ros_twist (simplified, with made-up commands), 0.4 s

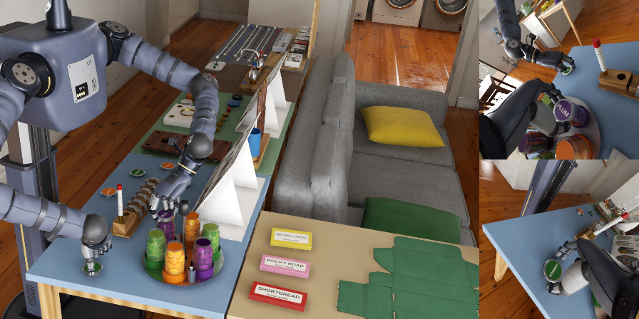R 299 -265 27, -2 2 -100, -53 85 3, 59, tips 16 9 125, 24 83 125, 7 84 125, -10 40 66, -21 39 59. L 431 -90 126, -2 -1 -100, 43 90 -2, 46, tips 15 -12 124, 24 -74 126, 6 -73 125, -10 -42 56, -22 -42 51. Base. Camera 1057 -1274 1034, -29 83 -48, 93 36 7

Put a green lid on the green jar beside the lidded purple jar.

right_twist: {linear: {x: -0.001, y: 0.000, z: -0.027}, angular: {x: 0.00, y: 0.00, z: 0.00}}
right_gripper: {position: 0.038}
right_thumb: {thumb_x: -0.001, thumb_y: 0.010, thumb_z: 0.000}
right_index: {index_x: 0.000, index_y: -0.018, index_z: 0.000}
right_middle: {middle_x: 0.000, middle_y: -0.018, middle_z: 0.000}
right_ring: {ring_x: 0.000, ring_y: 0.000, ring_z: 0.000}
right_little: {little_x: 0.000, little_y: 0.000, little_z: 0.000}
left_twist: {linear: {x: 0.001, y: -0.001, z: -0.017}, angular: {x: 0.01, y: 0.01, z: 0.00}}
left_gripper: {position: 0.032}
left_thumb: {thumb_x: 0.000, thumb_y: 0.000, thumb_z: 0.000}
left_index: {index_x: 0.000, index_y: 0.000, index_z: 0.000}
left_middle: {middle_x: 0.000, middle_y: 0.000, middle_z: 0.000}
left_ring: {ring_x: 0.000, ring_y: 0.000, ring_z: 0.000}
left_little: {little_x: 0.000, little_y: 0.000, little_z: 0.000}
cmd_vel: {linear: {x: 0.000, y: 0.000}, angular: {z: 0.000}}
